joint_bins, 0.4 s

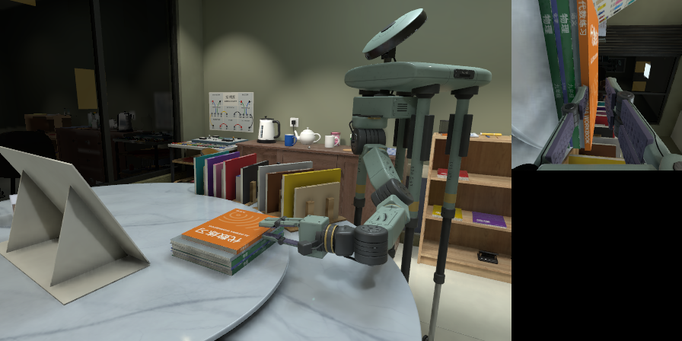R joints -64 65 54 42 48 89 -3, 828 286 65, 53 -84 -8, 5 -7 100, 24. Torso joints 598. Base. Camera 1203 955 379, -44 -88 -21, -90 45 1

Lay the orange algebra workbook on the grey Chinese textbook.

111 129 131 150 132 129 114 51 128 128 128 128
